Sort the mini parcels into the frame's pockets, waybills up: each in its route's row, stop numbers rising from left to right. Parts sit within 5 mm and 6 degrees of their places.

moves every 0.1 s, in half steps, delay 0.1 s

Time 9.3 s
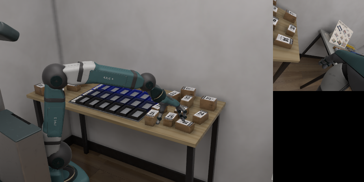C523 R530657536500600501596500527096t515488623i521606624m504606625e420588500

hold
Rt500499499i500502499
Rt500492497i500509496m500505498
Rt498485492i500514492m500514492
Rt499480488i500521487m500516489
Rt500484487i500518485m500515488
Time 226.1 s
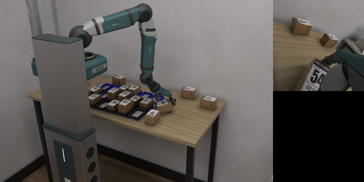C523 R533693647498599514599500511096t515488623i521600626m504601625e504554632

R500512500i499490502
R498514499
R500498500
hold
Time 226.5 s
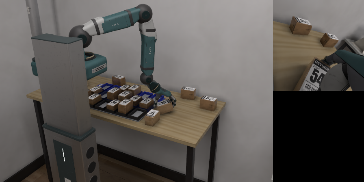C523 R534694646498599514599501511096t518488623i521600626m503601625e504554631

R499500502
hold
hold
Rt498526504m501488501
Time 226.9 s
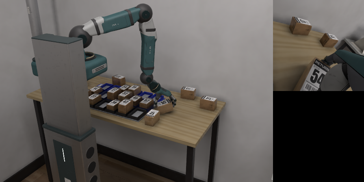C523 R534694646498599514599500511096t516489623i521600626m504602625e504554631

R497502501t499517504i500493502m501492501
R497500501t500504501i500498500m500498500
Rt500499500i500501500m500501500
R499498502t500498499i500503499m500504500
Rt500496499i500506498m500507499
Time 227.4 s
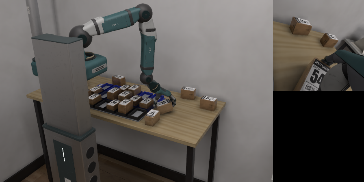C523 R533694646498599514599500511096t516486622i521603625m504603625e504554632

R499496502t500491495i500512493m500510496
R500496500i500514492
Rt500497498i500506496
R500490500t500502500i500499500
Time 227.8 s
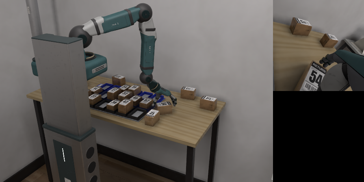C523 R533693647498599514599500511096t515477618i521615619m504613622e504553632

R500468500t500502501i500497502
R500448500t500502500
R500440500
R500446500
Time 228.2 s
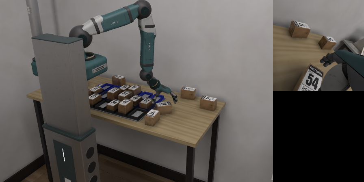C523 R533686647498599514599500511096t516480619i521613620m504613621e501544631

R500470500
R499490502
hold
hold
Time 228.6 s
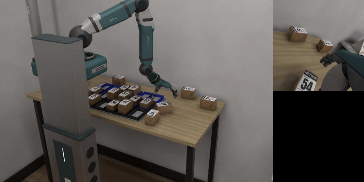C523 R533680647498599514599500511096t516481619i521613620m504613621e499541630

hold
R487500479504512505500t500502501i500497501m500498501
R471500454508526514500t499511505i500488505m500488504
R454500426513542521500i500489505
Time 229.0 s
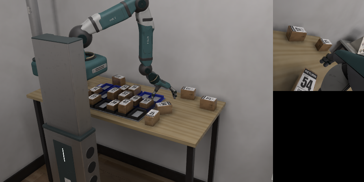C523 R530680643496598517600504503096t515484621i521608622m504610623e499540628

R441502408516554525500t500510503i500491503m500489502
R437508399518560526500t500508501i500492501m500494500
R441514404516560525500m500495500
R455526425510546519500t500502500i500495500m500495500
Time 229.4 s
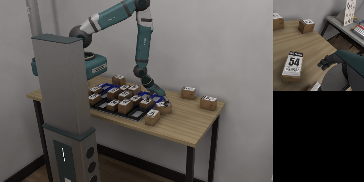C523 R518681625489594532591523465086t515496624i521596625m504598625e501538615

R470534451507530513500t500504500
R487526474t500508501i500496500
Rt500502500i500499500
R498500495500500500500i500501500
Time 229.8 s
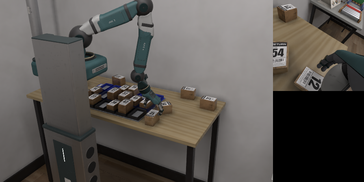C523 R514686619488592537584529454077t515502625i521592625m504595625e503542610

Rt500498500
hold
R500506500
R500510500
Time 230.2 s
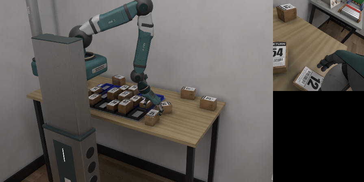C523 R514686618488592537584529454080t515499625i521594625m504595625e503543610

R501512498
R501510498
R501510498499500502500
R501512498
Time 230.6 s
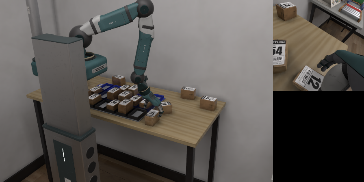C523 R514688618488592536584529454080t515499625i521594625m504594625e504545610

R501512498
R500512500t500504500i500495500m500495500
R500512500
R500512500t500504500i500495500m500495500
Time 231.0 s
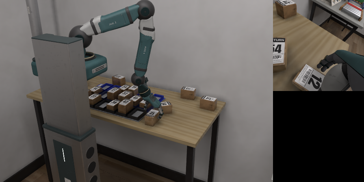C523 R514691618487592536584529454073t515502625i521590625m504591625e505547610

R500512500t500504500i500495500m500495500
R500510500t500504500i500495500m500495500
R500510500t500504500i500495500m500495500
R500512500t500504500i500495500m500495500
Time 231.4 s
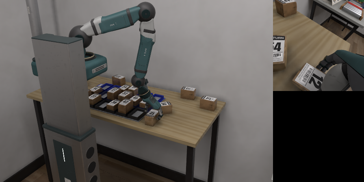C523 R514693618488592536584529454063t515507625i521584625m504585625e506550610

R500512500t500504500i500495500m500495500
R500512500t500504500i500495500m500495500
Rt500504500i500495500m500500501
Rt500503500i500499500m500499500
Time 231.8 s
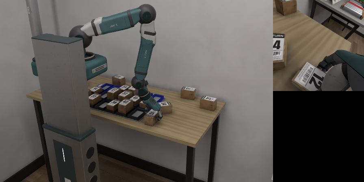C523 R514695618488592536584529454056t515509625i521579625m504581625e507552610

Rt500509499i500496499m500498499
Rt501515499i500492499m500495499
Rt501516499i500491499m500495499
Rt500517498i500489499m500493499
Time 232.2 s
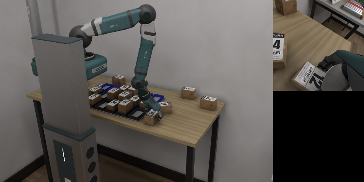C523 R514695618488592536584529454054t516511624i521579625m504581625e507552610

R500502500500498500500
R501502503494482503500
R502504505484462507500
R503504506480448507500
R504504509478442506500
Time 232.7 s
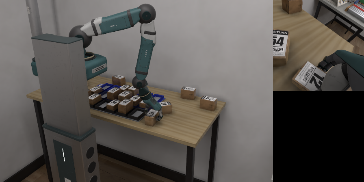C523 R514696618480594527590529467053t516511624i521579625m504580625e506551611

R502504513478438506500
R499504513479438504500
R498504512478438502500
R497504510479436500500
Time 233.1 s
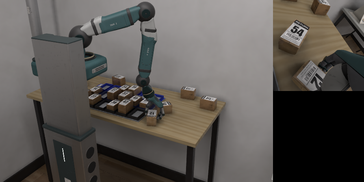C523 R514696618472596502596528502053t516511624i521579625m504579625e506549614

R496506511479438497500
R494506510480438496500
R492506510478438495500
R492506507479438493500
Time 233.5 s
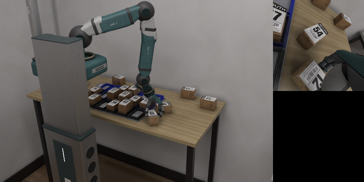C523 R514696619480595477588528538052t516511624i521579625m504578625e505549618

R490506506479438488500
R490506506478440486500
R489508503477442480500
R488508500476444477500
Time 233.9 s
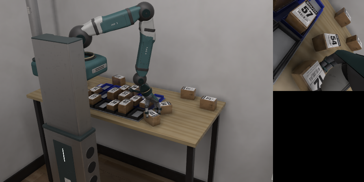C523 R514696619503591459569528567052t516511624i521579625m504577625e506552621

R488508500477448476500t498517499i500488499m501498500
R489508499478454474500t498514499i500490499
R492506498485470482500t499505500i500496500m500499500
Rt501499500i501501500m499501500
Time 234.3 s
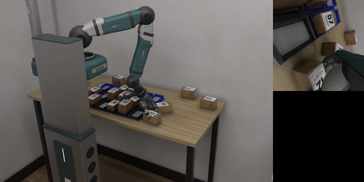C523 R513696619534581452549528583053t515510624i520579625m504577625e507558624

Rt501497500i501503500m499503500
R501500498498498499500t500496500i501504500m500505500
Rt499490500i500512500m500514500
R500498500
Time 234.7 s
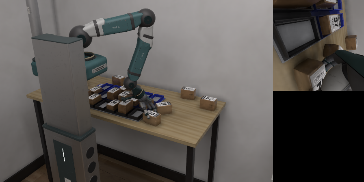C523 R513696619536580452547529583061t516506625i521584625m504581625e507559624

Rt499496500i500506500
Rt500501500
R500496500500502500500
R500476500504508500500
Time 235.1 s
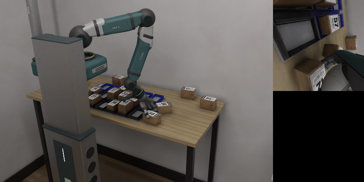C523 R513696619537580452547529584077t515500625i521592625m504592625e507559624

R501452498512518500500t500495500i500505500m501506500
R504442497525536500500t500485498i500515498m501518499
R505446496537554500500t500481494i500519494m500521496
R506462494544564499500t500486495
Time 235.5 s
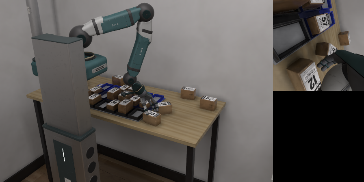C523 R513687619528585456561519577096t515491624i521603625m504604625e504548622

R506474494547566498500t500492496m500506497
R504484493547566498500t502496498
R502488492548564497500
R502494492549564498500i500501500
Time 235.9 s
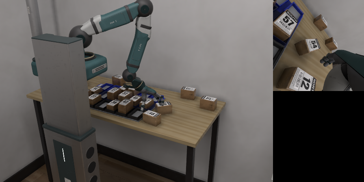C523 R513682619513597478590498543096t516480619i521613620m504614621e504546617

R502496492550564496500t500501500
R502500492550562496500t498501500
R500502491551560494500
R499504490553560495500
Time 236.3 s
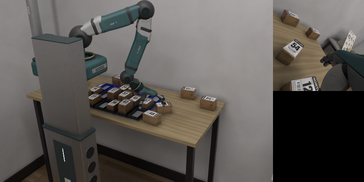C523 R513682618512599509599488496096t516480619i521614620m504614621e506550613

R498506492556560494500
R498510492556558494500
R497514494554554493500
R497526494542542494500
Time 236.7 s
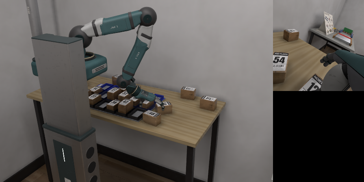C523 R514683618526589539588495453096t515480619i521614620m504614621e509559610

R498534495526526494500
R499526497513512498500
hold
R500502500
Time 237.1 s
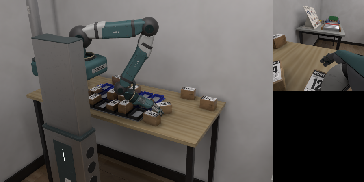C523 R514688618535580548579503438096t515480619i521614620m504614621e510567609

hold
hold
R500504500
R498510499t500504503i500495503m500496503
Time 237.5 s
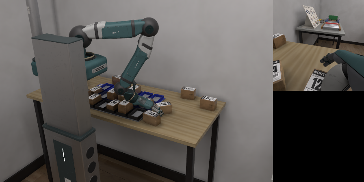C523 R514688618535580548579503438096t515480619i521614620m504614621e510568609

R498512499501502498500t500505503
R501512498t500506503i500494503m500495503
R501512498t500508503i500494503m500494502
R500512500m500494501
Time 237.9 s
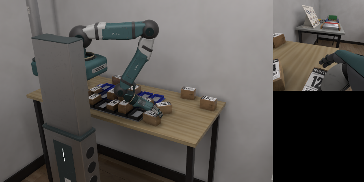C523 R514691618536580548578502438096t515487623i521607623m504608625e510571609

R500512500i500496502m500495501
R500512500t500503501i500496501m500494500
R500512500t500506501i500494501m500494501
R500510500t500501500i500494500m500495500
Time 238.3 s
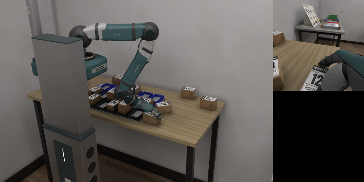C523 R514693618536580548578502438095t516491624i521601625m504601625e510574609

R500510500t499502500i500499500m500499500
Rt499508502i500497501m500498500
R498504499500500500500t499516503i500493502m500496500
R500500500t499519504i500489503m500494501
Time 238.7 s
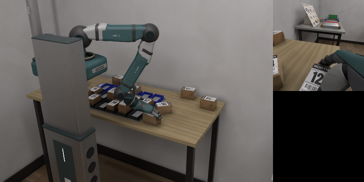C523 R514694618536580548578502438094t516492624i521601625m504600625e510575609

hold
hold
Rm500494500
R502504501493494505500
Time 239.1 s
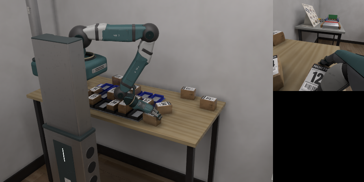C523 R513694618536580549578503438095t516491624i521601626m504600626e510574609

R505508503479480513500
R507508504469468519500
R506506506463460521500t496518503
R505506507463456521500t493518503
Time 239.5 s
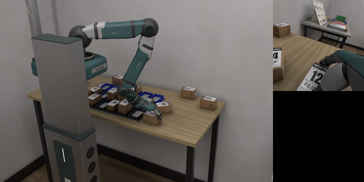C523 R514694618519591538588501453094t520492624i521602625m505600625e510566609

R504506509465454517500
R502504508473464512500t491517502
R501498507485480506500
R499480506495492504500
